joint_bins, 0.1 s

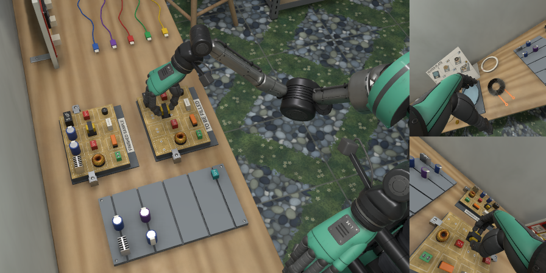R joints 37 38 31 91 33 -96 -15, 516 -563 89, 0 -1 -100, 98 -18 0, 19, tips 15 30 124, 24 64 125, 6 63 126, -10 42 56, -22 41 51. L joints 123 28 -78 107 77 -98 76, 491 10 278, 0 0 -100, -100 0 0, 96, tips 15 12 123, 21 -106 124, 4 -106 125, -13 -107 122, -28 -104 102. Torso joints 170. Base. Camera 832 210 1104, -29 -51 -81, -87 49 1

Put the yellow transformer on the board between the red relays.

123 128 134 126 130 131 123 12 128 128 128 128 128 128 128 128 128 128 128 128 128 128 128 128 128 128 128 128 128 128 255 128 128 128 128 128 128 128 128 128 128 128 128 128 128 128 128 128 128 128
